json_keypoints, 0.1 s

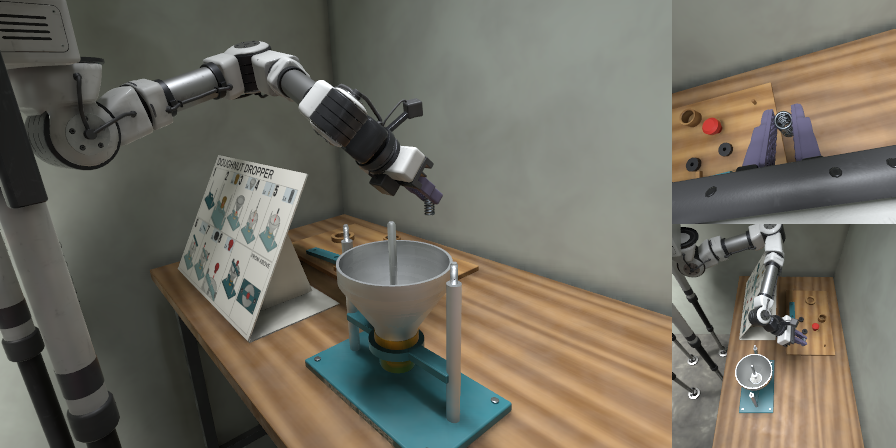R 620 -408 213, 71 -25 -65, -32 -95 1, 17. Base. Camera -11 -739 399, 72 62 -31, 63 -77 -8
{"arm": {"points": [533.8, -378.3, 291.1, 625.5, -390.9, 212.5, 613.6, -425.7, 212.9]}, "base": [0.0, 0.0, 0.000]}

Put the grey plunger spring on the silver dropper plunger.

{"arm": {"points": [491.5, -384.7, 316.1, 578.4, -413.0, 237.6, 570.3, -431.3, 237.8]}}
